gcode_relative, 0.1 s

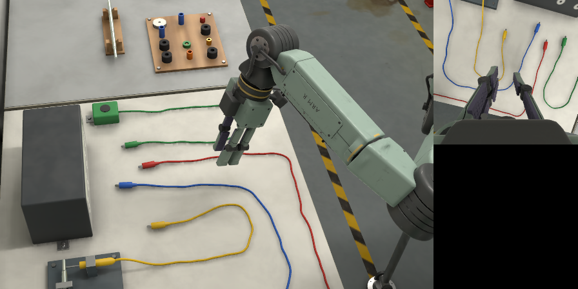R 698 19 950, 31 9 -95, 29 -96 0, 30. Base. Camera 861 846 1876, -12 -67 -73, -99 14 3

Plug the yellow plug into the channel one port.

G91 G1 X15.9 Y8.7 Z-13.9 A2.6 B-1.4 C-3.7 S30.1
